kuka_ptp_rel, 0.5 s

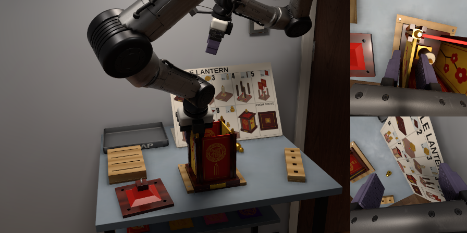R joints 11 44 -33 138 -151 102 32, 364 -240 369, 34 -3 -94, 32 -94 14, 94. L joints 54 29 -120 108 18 -50 -120, 310 69 153, 22 -29 -93, -80 -60 0, 28. Torso joints 621. Base. Camera -89 939 593, 43 -82 -36, -89 -44 -6

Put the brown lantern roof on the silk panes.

L: PTP_REL {A1 3.16, A2 1.71, A3 0.13, A4 5.42, A5 2.16, A6 -2.77, A7 -0.23}
L: GRIP(31.0)
